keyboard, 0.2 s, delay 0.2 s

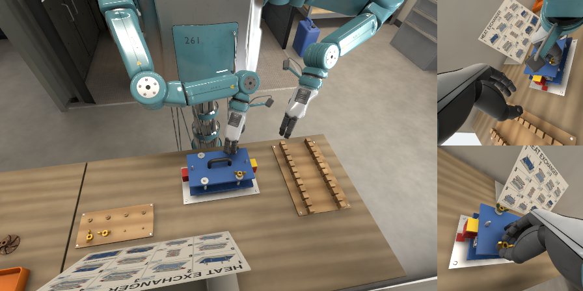R 61 607 464, 0 100 0, -41 0 -91, 14, tips 14 30 125, 24 58 125, 6 60 125. L 226 520 478, 0 100 -1, 43 1 90, 32, tips 15 -23 124, 24 -70 125, 7 -70 125. Base. Camera 733, 1 79 62, 100 -2 0

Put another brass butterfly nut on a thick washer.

R> a10 r25 s6 q1 z18 thumb 1 0 0 index 0 3 0 middle 0 4 0 L> x1
